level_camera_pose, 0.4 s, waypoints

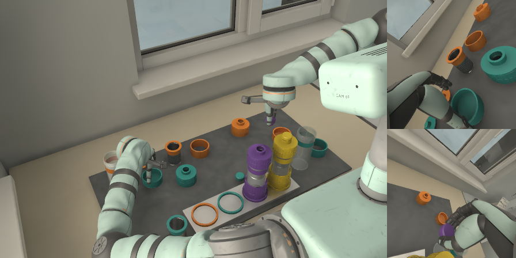R 206 641 793, 0 100 1, 27 -1 96, 24, tips 13 21 105, 17 57 105, 3 58 105. L -159 823 767, 1 100 0, -4 0 -100, 81, tips 13 8 104, 17 -87 105, 4 -87 106. Base. Camera 886, -2 65 76, 100 3 0
R551660448500600501527499596024t500500500i500500500m500500500 L460706442501600500496500400081t500500500i500500500m500500500 B500500500

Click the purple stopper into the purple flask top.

R544658430500600500502500600009t500509498i500495499m500497499
